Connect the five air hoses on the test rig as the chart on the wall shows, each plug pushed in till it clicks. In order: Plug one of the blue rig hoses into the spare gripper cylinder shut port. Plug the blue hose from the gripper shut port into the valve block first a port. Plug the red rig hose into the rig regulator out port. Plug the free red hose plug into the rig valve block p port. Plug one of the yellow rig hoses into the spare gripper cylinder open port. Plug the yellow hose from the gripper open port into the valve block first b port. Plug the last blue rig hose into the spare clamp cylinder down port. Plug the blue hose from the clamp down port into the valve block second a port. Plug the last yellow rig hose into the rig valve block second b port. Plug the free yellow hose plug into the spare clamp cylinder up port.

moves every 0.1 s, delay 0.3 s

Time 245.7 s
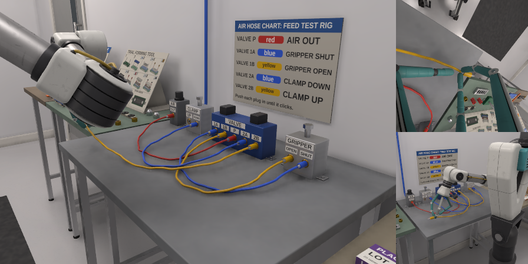C518 R411577509476590536451457576016t500473668i508499695m492499695e455530397

R531498511499524499500
R531498511499524499500
R532497511499524499500
R531497511500523500500
R531497511500523500500
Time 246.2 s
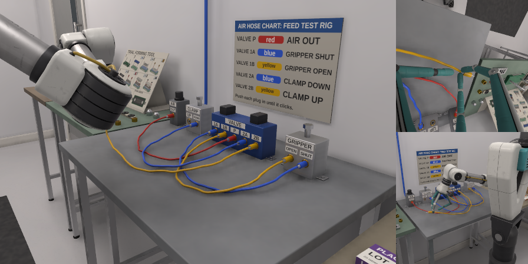C518 R426577514489591541480458588016t500473668i508499695m492499695e454531397

R531498511500524499500
R532498511500524499500
R532497512500524499500
R532497512499524500500
R531497512499524500500
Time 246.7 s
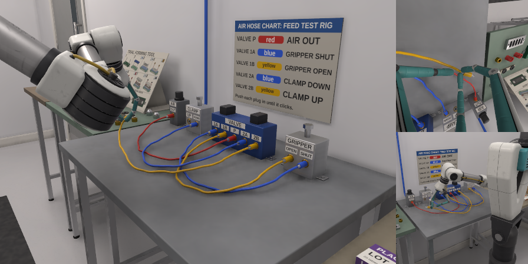C518 R440576519504591542511458590016t500473668i508499695m492499695e452533401

R531497512499524500500
R531497512500524499500
R532497512500524499500
R532497512500524499500
R533498512499524499500
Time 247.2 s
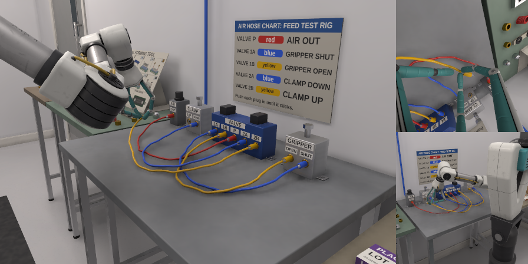C518 R455575524517591537541459582016t500473668i508499695m492499695e450534409

R533501514499523500500e495493527
R534505515499522499500e495492528
R532512515500518499500
R528519515500513499500
R521521512500508500500
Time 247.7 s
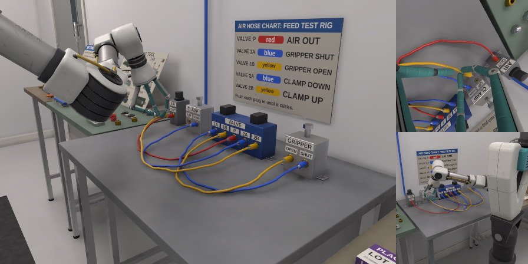C518 R470576529528592528566460564016t500473668i508499695m492499695e447532420

R515519509
R508512505
R503505502501500499500
hold
hold
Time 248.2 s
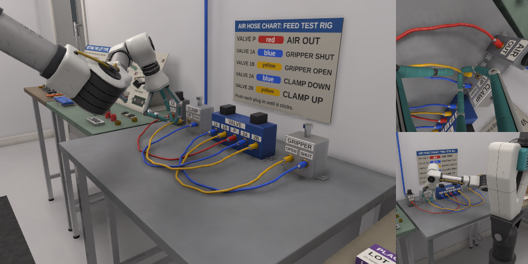C518 R479584534531592524573461556016t500473668i508499695m492499695e444531427

hold
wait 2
R504499504500501500500
R509499508
R513498512
R514498512
